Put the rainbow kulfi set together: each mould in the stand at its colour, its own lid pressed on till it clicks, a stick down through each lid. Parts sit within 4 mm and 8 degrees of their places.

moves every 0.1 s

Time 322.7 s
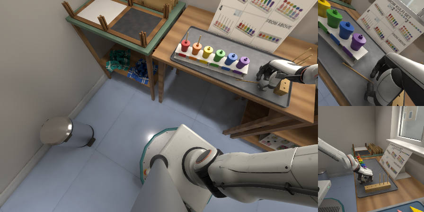C569 R634636336500600500518500598006t524547654i525587657m509562606r486557594l470555585e562525244

R499501499
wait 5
R500501499
Ri499500501
hold
hold
Rt500505500i500495500
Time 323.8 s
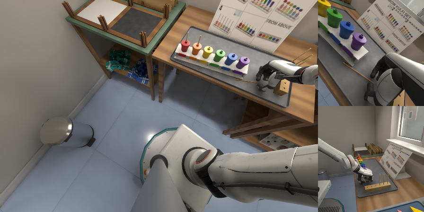C569 R634636336500600500518500598006t524547654i525586656m509562606r486557594l470555585e562525244

R500500499
Ri501495500
Rt500503501i501496501
Ri501496501
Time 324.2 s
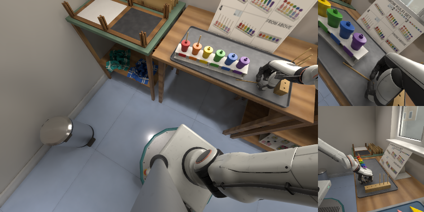C569 R634636336500600500518500598000t524552654i526580656m509562605r486557594l470555585e562525244

Rt500503500i500496500
Rt500504500i500495500
Rt500504499
Rt500504500
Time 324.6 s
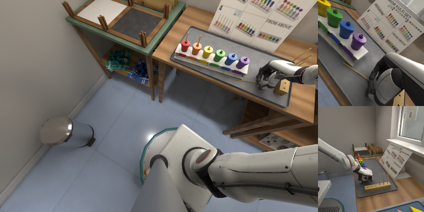C569 R634636336500600500518500598000t524555655i527576657m509562605r486557594l470555585e562525244

R500501499t500502498i500499499m500500499r500500499l501500499
Rt500503497i500497498m500500495r500500496l501501496
hold
R500500500t501504498i501496499m500500495r500500496l501501496
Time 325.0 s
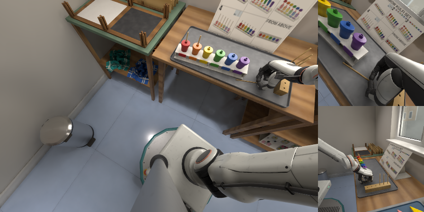C569 R634636336500600500518500598000t524555654i526576656m509562601r486557591l470556582e562525244

Rm500500496r500500496l501501496
Rm500500496r500501496
Rm500500496r500501496l500501497
R499501499m500500496r500501496l500501497
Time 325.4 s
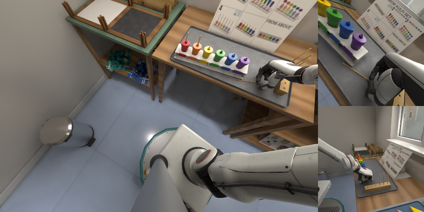C569 R634636336500600500518500598000t525555655i527575656m509562596r486558586l470557577e562526244

Rm500500496l500501497
Rm500501497r500501497
hold
Rr500502499
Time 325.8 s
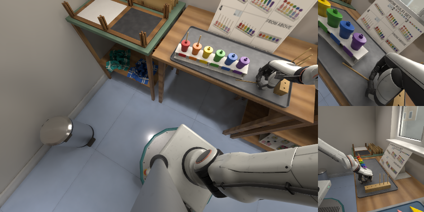C569 R634636336500600500518500598000t525555655i527575656m509563592r486559582l469558574e562526244

R500498499
R500495499
R500491500
R499490500
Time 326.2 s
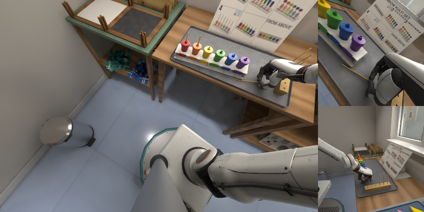C569 R634634336500600500518500598000t525555655i527575657m509563592r486560582l469558574e561525243

R500488500
R500485499
R500483499
R500482500
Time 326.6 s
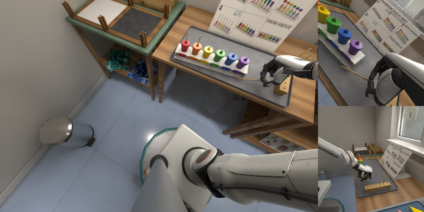C569 R634628336501600500518500598000t525555655i527575657m509563592r486560582l469558574e559525241

R500486500
hold
hold
hold
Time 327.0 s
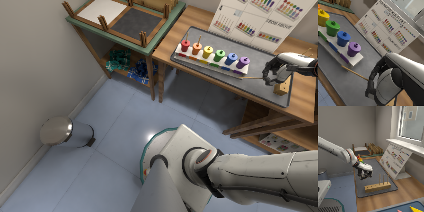C569 R634625336500600500518500598000t525555655i527575657m509563592r486560582l469558574e558525241

R500488499
R500477499499501498500
R500469499498501494500
R501469499497502492500
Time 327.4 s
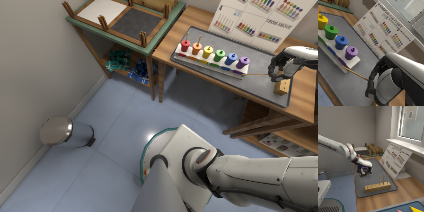C569 R635615335506600498520501598000t525555655i527575657m509563592r486560582l469558574e555524238

R503468498497502490500
R504470497497502489500
R506470496496503487500
R509472494496503486500
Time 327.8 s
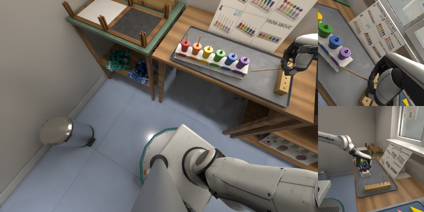C569 R638603334523597493524502597000t525555655i527575657m509563592r486560582l469558574e549524233

R513475492495503486500
R516477491495503485500
R518482490495503485500
R520485488495503484500
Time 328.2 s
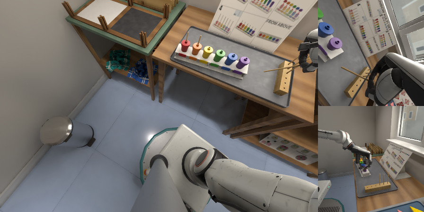C569 R646594330541590486529502596000t525555655i527575657m509563592r486560582l469558574e546524230

R522490487495503484500
R524493486495503484500
R524499486495503486500
R525501486495503486500
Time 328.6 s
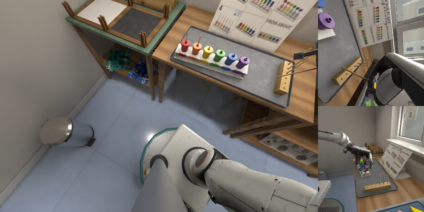C569 R658590323560577477535502594000t525555655i527575657m509563592r486560582l469558574e545524228

R525505485496503487500
R524508486496502488500
R519515488496502490500
R513519492497502492500
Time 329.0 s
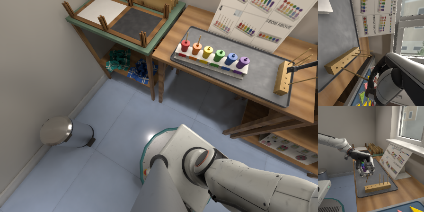C569 R668593318569566471538501593000t525555655i527575657m509563592r486560582l469558574e546524230

R507514495
hold
hold
hold
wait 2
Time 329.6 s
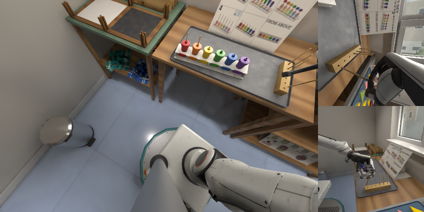C569 R669596317572563470539500592000t525555655i527575657m509563592r486560582l469558574e547524231

R497501500
R494501500
R492500500
R493500500
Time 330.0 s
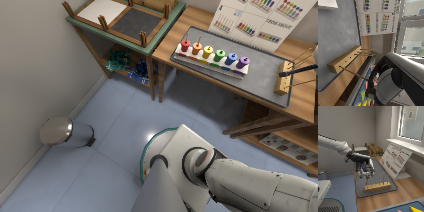C569 R667596317572563470539500592000t525555655i527575657m509563592r486560582l469558574e546524230

R494501500t500503499i500496497
R496500500
R498500500
hold
